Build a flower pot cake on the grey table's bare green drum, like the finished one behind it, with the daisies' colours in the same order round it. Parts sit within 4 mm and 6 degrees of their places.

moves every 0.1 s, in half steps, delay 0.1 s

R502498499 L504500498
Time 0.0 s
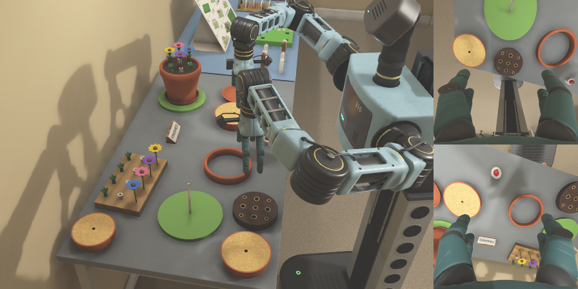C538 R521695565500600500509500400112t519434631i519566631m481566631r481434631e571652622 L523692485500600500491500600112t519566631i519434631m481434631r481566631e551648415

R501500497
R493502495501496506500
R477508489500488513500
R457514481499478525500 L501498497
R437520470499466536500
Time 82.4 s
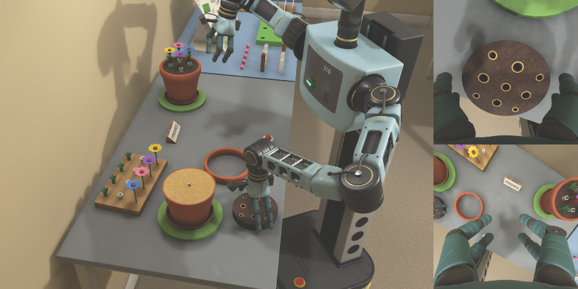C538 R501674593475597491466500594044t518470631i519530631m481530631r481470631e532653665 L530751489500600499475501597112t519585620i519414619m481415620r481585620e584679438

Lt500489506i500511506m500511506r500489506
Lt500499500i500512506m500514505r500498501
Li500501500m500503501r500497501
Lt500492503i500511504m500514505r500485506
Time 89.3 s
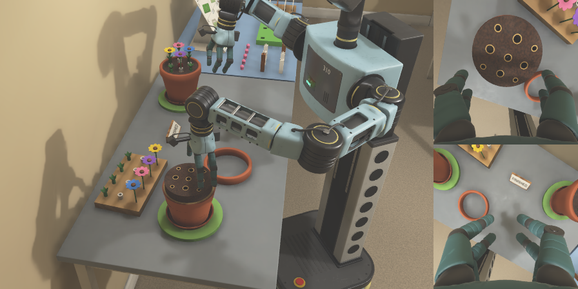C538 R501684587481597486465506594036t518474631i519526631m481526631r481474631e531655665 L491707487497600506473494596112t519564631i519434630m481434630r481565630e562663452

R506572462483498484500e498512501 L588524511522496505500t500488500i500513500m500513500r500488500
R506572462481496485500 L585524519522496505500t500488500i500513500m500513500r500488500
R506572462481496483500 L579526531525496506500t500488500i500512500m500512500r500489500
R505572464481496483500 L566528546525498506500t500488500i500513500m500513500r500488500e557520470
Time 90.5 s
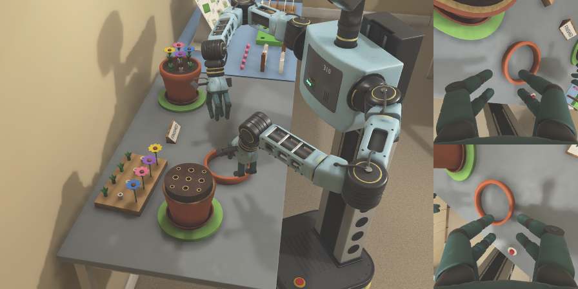C538 R503721567510590457468544584036t518474631i519526631m481526631r481474631e526664662 L518723509485589542471455585040t519527631i519471631m481472631r481529631e585676437

R504568467489498490500 L500558551516498506500
R504558471489498492500 L497554544512498506500
R504548476493500495500 L497548535m500499500
R504530485 L497532521
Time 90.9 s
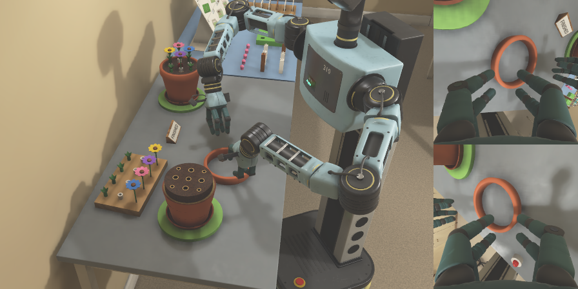C538 R503732561517585451471552580036t518474631i519526631m481526631r481474631e522668658 L518732519482585550472447580035t519526631i519475631m481474631r481526631e584682439

R503516492497500499500 L499516512503500501500
hold
hold
hold
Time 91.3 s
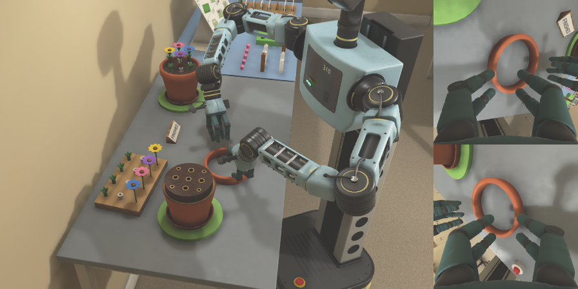C538 R504736559518584449471554579036t518474631i519526631m481526631r481474631e521670656 L517737521482584551472445579035t519526631i519474631m481474631r481526631e583685440

hold
hold
R501498502
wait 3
R502520499 L502518499
R501540497 L500538500
R502554495 L499552503
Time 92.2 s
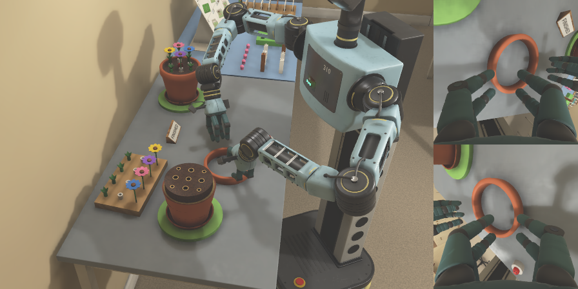C538 R503737560518584449471554579036t518474631i519526631m481526631r481474631e521670656 L517737521481584552472445579035t519526631i519474631m481474631r481526631e583685441

R504556494e488514484 L500554504498500501500
R504548494e488510484 L500548504
R505536493 L500538504
R505520491 L499522507
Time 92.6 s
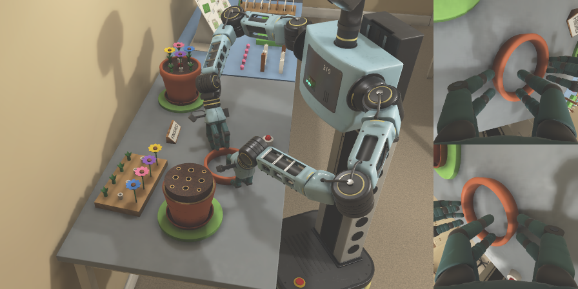C538 R503745559519584449471554579036t518474631i519526631m481526631r481474631e519672654 L517745522482584551472445579035t519526631i519474631m481474631r481526631e582688442

R506510490 L498510510
R507504488 L498504514
R507500488 L498500514
R506490490 L498490510
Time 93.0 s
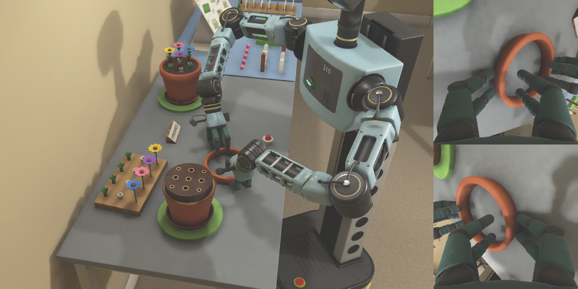C538 R504749557518584449471554579036t518474631i519526631m481526631r481474631e518673652 L516749523481584551472446579035t519526631i519474631m481474631r481526631e581690443

R505478496 L500480504e492486497
R504460498 L502460504
R502442499i500498500m500498500 L504442503m500503500
R502416499i500497500m500497500 L503414501
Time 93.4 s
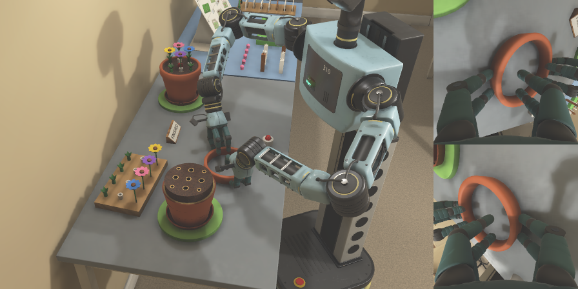C538 R505747556518584449471554579038t518474631i519528631m481528631r481474631e517673652 L516747524481584551472446579037t519526631i519472631m481472631r481526631e580688443

R501392497 L503392501i500502500
R502374499m500499500 L502372499m500501500
R501362497i500499500e507456510 L502362499e491468495
R497360488i500501500 L497360488e488446494
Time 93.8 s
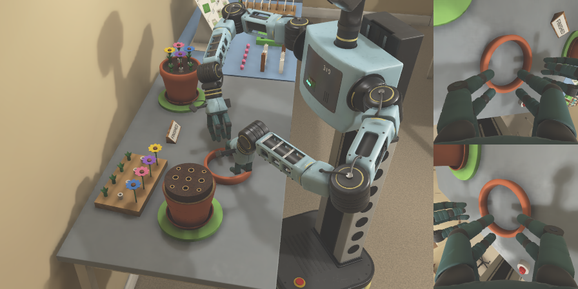C538 R504733556518584449471554579036t518474631i519526631m481526631r481474631e519668655 L516733525481584551472446579036t519526631i519474631m481474631r481526631e579682441

R488364470i500501500 L489366472e492440493
R472384442 L473384444
R459408415499500498500 L458408418
R447438395 L448440396
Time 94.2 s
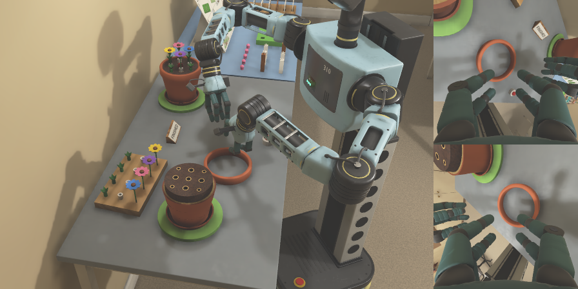C538 R502708552518584449471554579036t518474631i519526631m481526631r481474631e517661652 L514708521481584551472446579035t519526631i519474631m481474631r481526631e578673440

R443462386 L443464387
R443480387 L443480387
R445490391 L445490391
R449496398 L449494398
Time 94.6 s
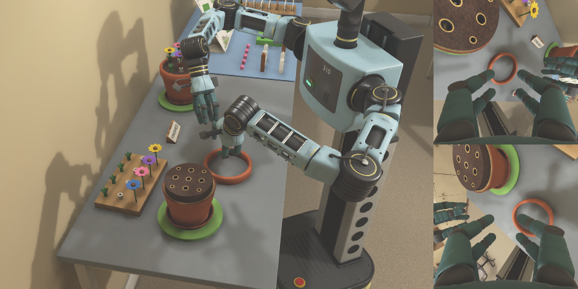C538 R493700535519584449472554579037t518474631i519526631m481526631r481474631e508657635 L504700503482584551472445579035t519526631i519474631m481474631r481526631e580671439

R451498404 L452498405
R455502411 L455500411
R457504416 L456502417
R460508422 L460506422
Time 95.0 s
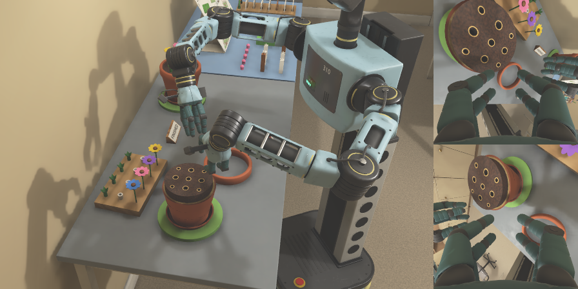C538 R485700520519584449472554579037t518474631i519526631m481526631r481474631e504658617 L496700489482584552472445579035t519526631i519474631m481474631r481526631e578670440

R463512427 L463512429
R466526439 L468524438498498501500
R473536449 L474534450
R483532468 L484530468
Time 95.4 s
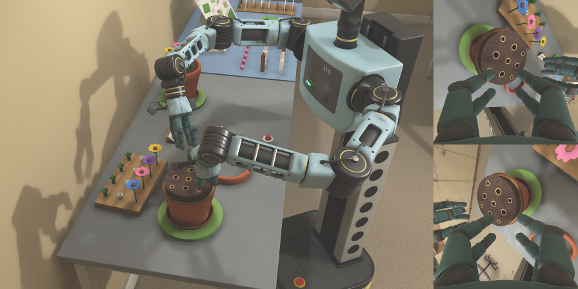C538 R477701505520584449472555579037t518474631i519526631m481526631r481474631e504659601 L488701474482584552472445579035t519526631i519474631m481474631r481526631e574670442

L493518486
R496508497
hold
hold
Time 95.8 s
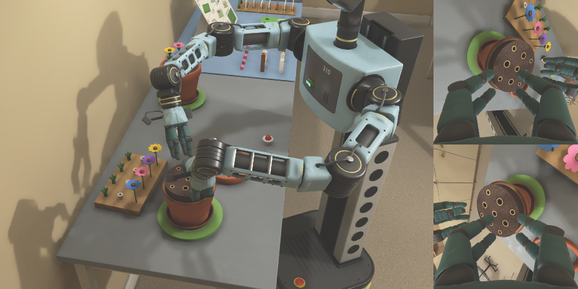C538 R475705501519584449472554579037t518474631i519526631m481526631r481474631e505661595 L486705470481584551472445579035t519526631i519474631m481474631r481526631e573671443

hold
hold
hold
R503498505 L501496506
hold
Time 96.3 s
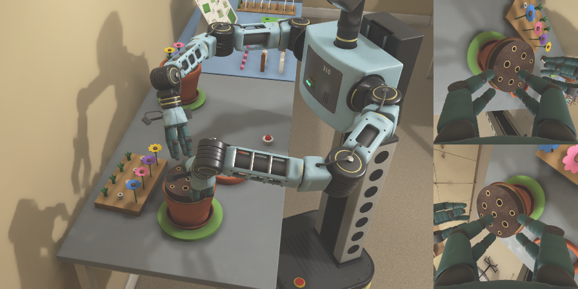C538 R475706501518584449472555579037t518474631i519526631m481526631r481474631e505661595 L486706470481584551472446579035t519526631i519474631m481474631r481526631e573671443

hold
hold
hold
R523486520 L524488517
R548478539e490476558 L548478535
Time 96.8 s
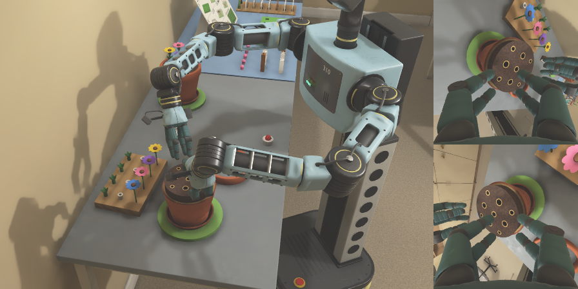C538 R475706501518584449472555579037t518474631i519526631m481526631r481474631e505661595 L486705470481584551472446579035t519526631i519474631m481474631r481526631e572671443

R576484561e490476594 L580484555
R595500578 L599498568
R603516588 L608516577
R602528595 L604530583
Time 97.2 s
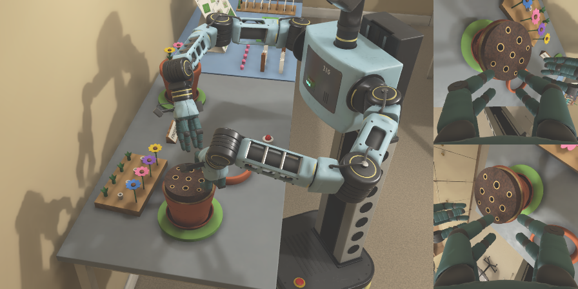C538 R484703509518584448472554579037t518474631i519526631m481526631r481474631e503658609 L496703477480584550472446579035t519526631i519474631m481474631r481526631e582671438

R588534604 L591536592
R572538616 L574538602
R548538628 L554538612e501512502
R529540633 L535538619e478512509
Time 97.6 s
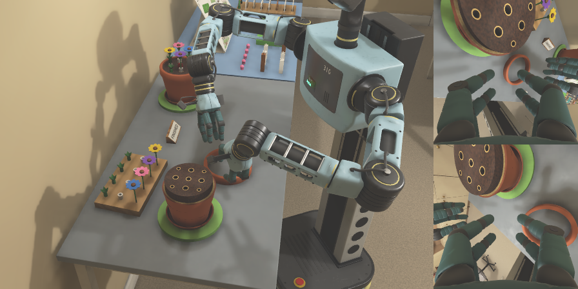C538 R499708525517584448472555579037t518474631i519526631m481526631r481474631e506659629 L511709491480584550472446579035t519526631i519474631m481474631r481526631e592674434

R517548632 L522546618
R510560626502498499500 L514558613
R507578612 L510576599
R505594593 L509592582
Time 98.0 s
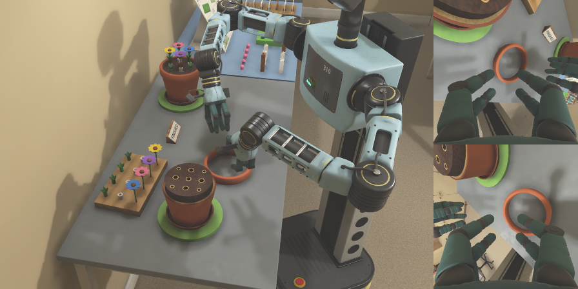C538 R503716546518584448472555579037t518474631i519526631m481526631r481474631e514663648 L516716510481584550471446579035t519526631i519474631m481474631r481526631e587676436

R503602565 L507600556502500499500
R502594541e513522514 L507596532
R503566521e503514501 L504566513
R503534507e499506498 L504534503
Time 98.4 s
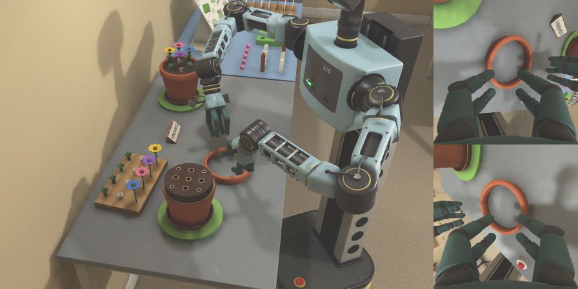C538 R503732559518584448472555579037t518474631i519526631m481526631r481474631e521668656 L517732521482584551471446579035t519526631i519474631m481474631r481526631e582683440

Re497498499
R503502501
hold
hold
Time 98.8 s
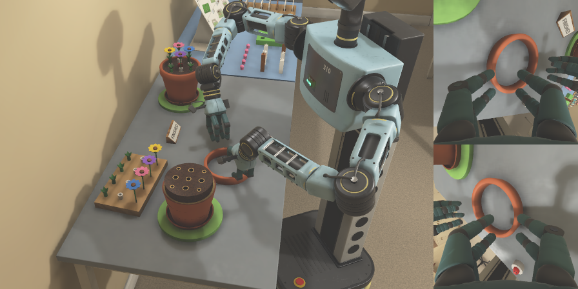C538 R503736560518584449471555579037t518474631i519526631m481526631r481474631e521668656 L517736522482584551471446579035t519526631i519474631m481474631r481526631e583685441

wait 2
L502500499
R503498496
hold
L504500498
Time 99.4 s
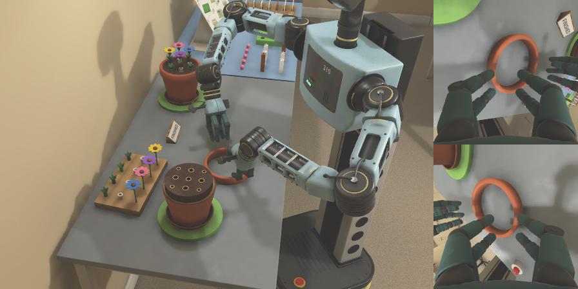C538 R503736560518584449471554579037t518474631i519526631m481526631r481474631e520668656 L517736522482584551471446579035t519526631i519474631m481474631r481526631e583685441

hold
hold
hold
R502520499 L500518500
R503542496 L500538500501502502500
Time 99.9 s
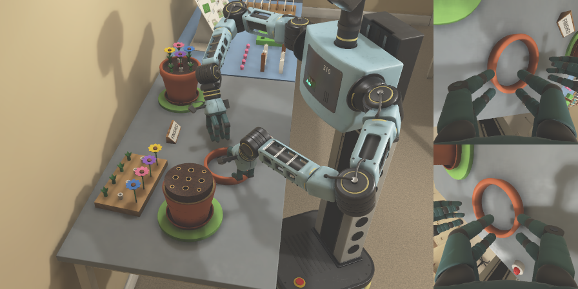C538 R503736559518584449471554579037t518474631i519526631m481526631r481474631e520668656 L517736521482584551471446579035t519526631i519474631m481474631r481526631e583685441

R503556496 L498554501
R505556496 L499556503
R505546496 L500548504
R506536495 L501536506
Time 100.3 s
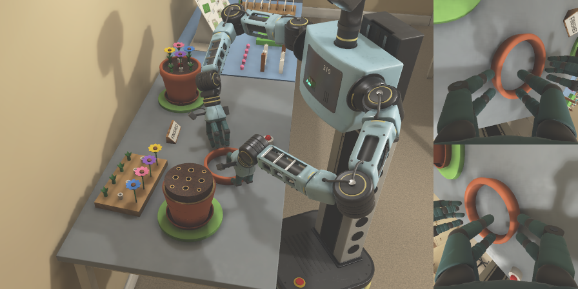C538 R503744559519584449472555579037t518474631i519526631m481526631r481474631e519671654 L517744522482584552472445579035t519526631i519474631m481474631r481526631e583688442

R505522493 L500522509
R506512488 L499512512
R507504488 L497504512
R507500488 L497500512
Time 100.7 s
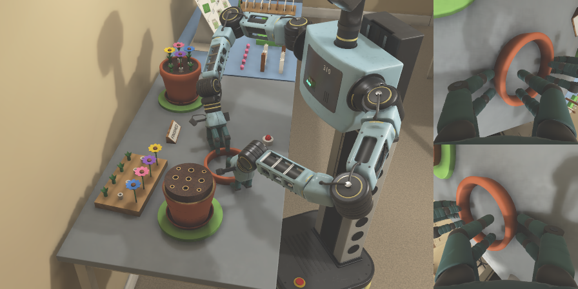C538 R504749558518584449471555579037t518474631i519526631m481526631r481474631e518673652 L516749523482584552472445579035t519526631i519474631m481474631r481526631e582691443

R506490490 L498490510
R504478494 L500478504
R503460496i500499500 L502460504
R502442499i500497500 L502442504e494474492
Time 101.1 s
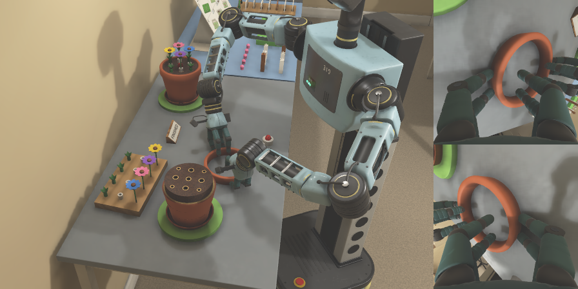C538 R505748556518584449471554579039t518474631i519528631m481528631r481474631e517672651 L516748524482584551472445579037t519526631i519472632m481472632r481526631e581691444

R502414499m500497499 L504416503500500500500i500502499e490460489
R504390498i500496499 L501390502i500503499m500503499e489456490
R504370498i500495499m500496499 L503370501m500504499e489450490
R502360495m500496499 L502360499
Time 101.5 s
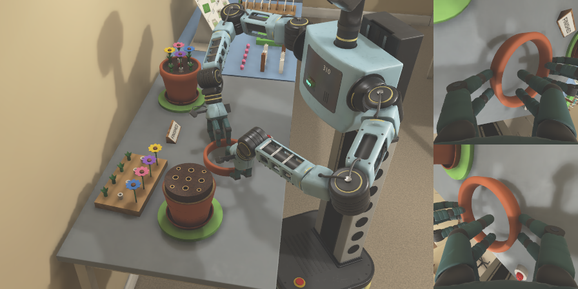C538 R505736556518584449471554579039t518474631i519528632m481528631r481474631e519669654 L516736524481584551472445579038t519526631i519472631m481472632r481526631e580685442

R496358487i500495499m500495499 L497356488i500504499m500505499
R488362470m500495500 L487362473
R474382441i500495499e462456445 L474382446m500505499
R460406413 L458406418
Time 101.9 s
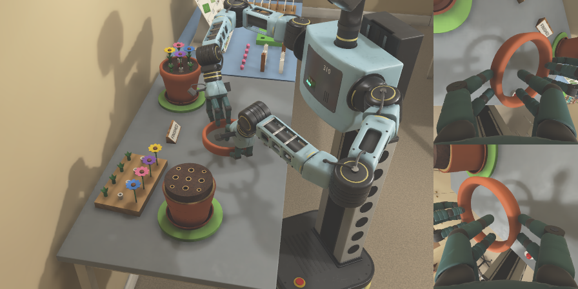C538 R503714554518584449472554579037t518474631i519527631m481527631r481474631e519662655 L515713523481584551472446579037t519526631i519473631m481473631r481526631e579677440

R448436392i500495499 L447436399i500504500m500505499
R444460383m500495499 L442460388
R444478383 L442478388
R446488388 L444488394m500506499
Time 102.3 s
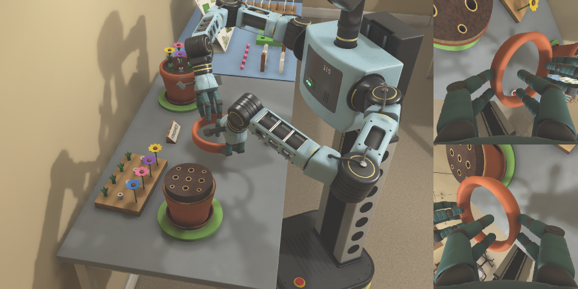C538 R495702539519584450471554579037t518474631i519527631m481527631r481474631e510657640 L507701508482584551472446579037t519526631i519473631m481473631r481526631e579672439

R451492395 L448492401
R454494400i500495499 L450494406i500505499
R457496405m500495499 L453496412
R457498412i500494499 L456500417m500506499
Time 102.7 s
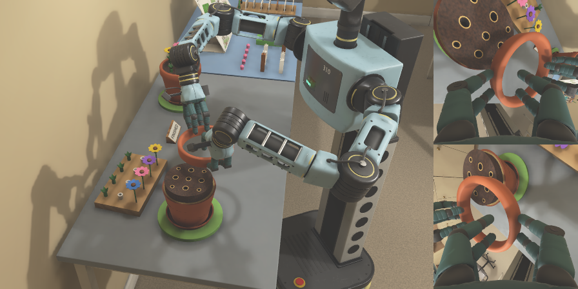C538 R487700524519584450471554579037t518474631i519527631m481527631r481474631e504656621 L498700492482584552472445579037t519526631i519473631m481473631r481526631e578671440

R461504419 L459504424i500505499
R466510425 L463510431m500506499
R471522434 L467522440i500505499m500507499
R476532445 L474532450
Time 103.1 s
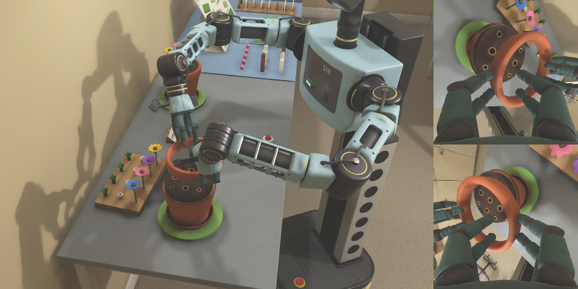C538 R478701509519584450471554579037t518474631i519526631m481526631r481474631e503658605 L490701477482584552472445579036t519526631i519473631m481473631r481526631e575671442

R484528463m500495499 L483526470i500505499
R495516480 L491514486
hold
hold
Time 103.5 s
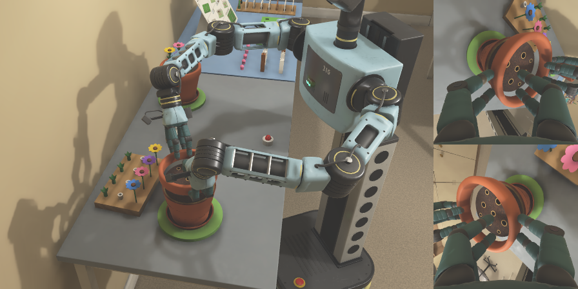C538 R475706501519584450472554579037t518474631i519526631m481526631r481474631e505661595 L486706469482584552472445579036t519526631i519474631m481474631r481526631e572672444

hold
Rm500494499
L501498506
R503502501 L500502509
R504508503 L501508511i500505500
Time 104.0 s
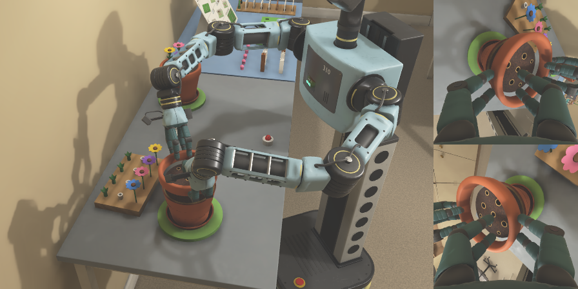C538 R475706501518584449471554579037t518474631i519526631m481526631r481474631e505661595 L486706469482584551472446579036t519526631i519474631m481474631r481526631e572672444

R504514503 L501514511
R505518502i500494499 L502518508
R504520500 L501522506
R504522500 L501522506
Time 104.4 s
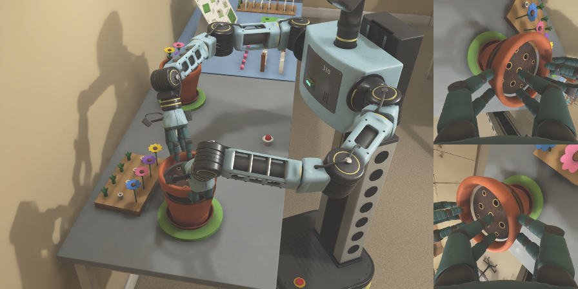C538 R474708502518584449471554579037t518474631i519526631m481526631r481474631e504662596 L486708470482584551472446579036t519526631i519474631m481474631r481526631e572673444

R504522500 L501522506
R504522500 L502522508
R504522500 L502522508
R504522500 L502522508i500504499
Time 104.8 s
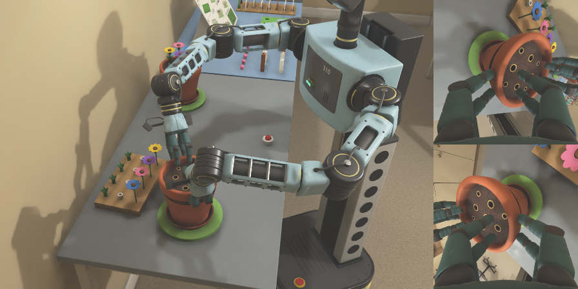C538 R474712502518584449471554579037t518474631i519526631m481526631r481474631e504664596 L486712470482584551472446579036t519526631i519474631m481474631r481526631e572674444

R504516498i500493499 L501516506
Ri500493499
Ri500493499 L501502506
Ri500494500
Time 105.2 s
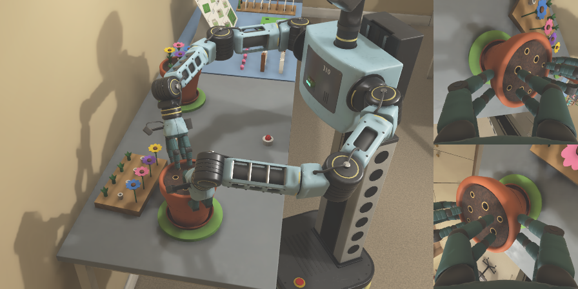C538 R474715502518584449471554579036t518474631i519526631m481526631r481474631e504665596 L486715470482584551472446579036t519526631i519474631m481474631r481526631e573675444

hold
Li500505499
R504498500 L501498506
R504498505m500495500 L504498503
R502498508i500495499 L504496498
R500496513m500496500 L506494495
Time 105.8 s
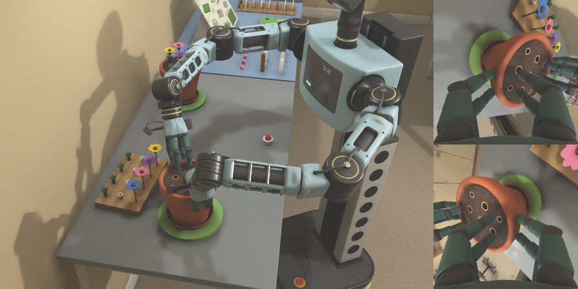C538 R474715502518584449471554579035t518474631i519525632m481525631r481474631e504665596 L486715469482584551472446579035t519526631i519474631m481474631r481526631e573676444

R499482516 L506482490i500504499
R497456517i500498499m500498499 L508458489i500502499
R507442528501506502500i500502500m500502500e495460527 L514442491498500501500i500498500m500499500
R525446552503518507500i500504500m500504500e494450574 L524444495496498500500i500496501m500496501e514474487
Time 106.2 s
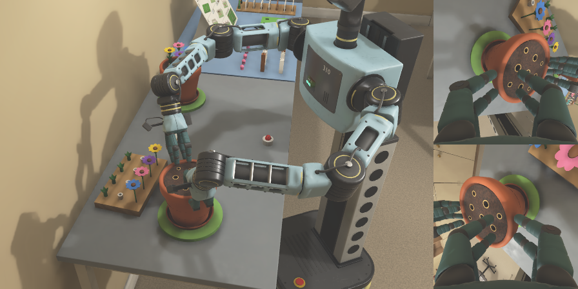C538 R474712504518584449471554579031t518474631i519521631m481521631r481474631e504664598 L487712468482584551472445579032t519526631i519478630m481479630r481526631e573675443

R547468575506532513500i500504500 L536454501494498501500m500495501
R565490584509540514500i500503500m500503500 L546462502491498500500
R574508580509544514500 L551466504489500501500
R573518569511544513500 L552468502487500502500
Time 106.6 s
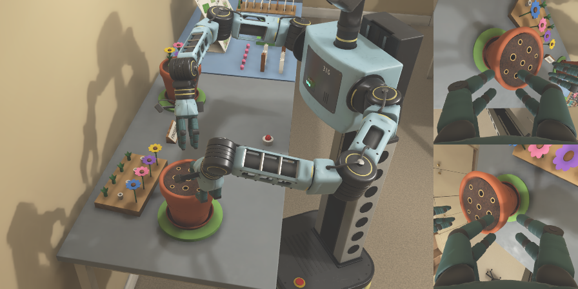C538 R481707515503587450482550585035t518474631i519525631m481525631r481474631e504655613 L492704467481586548471448581035t519526631i519475631m481475631r481526631e578671440

R572522561511544514500 L552470502487500500500m500499500
R567522556513544514500 L552472502487498500500
R565522553515544513500 L552470502485498501500
R563522552515546513500 L553470503485498501500
